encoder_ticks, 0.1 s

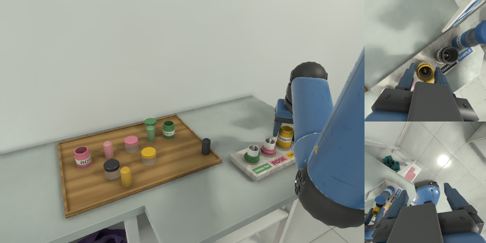R joints 0 38 77 0 -115 10, 637 -213 205, 0 0 -100, -17 -99 0, 94. L joints -12 5 101 1 -84 -1, 537 119 74, 36 -9 -93, -21 -98 1, 51. Torso joints 764. Base. Camera -103 397 475, 86 6 -51, 8 -100 1
2045,2483,2926,2048,736,2162,94,1916,2104,3197,2056,1092,2040,51,764,0,0,2048

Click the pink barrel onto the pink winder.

2045,2483,2925,2048,737,2162,94,1916,2107,3210,2056,1075,2041,51,764,0,0,2048
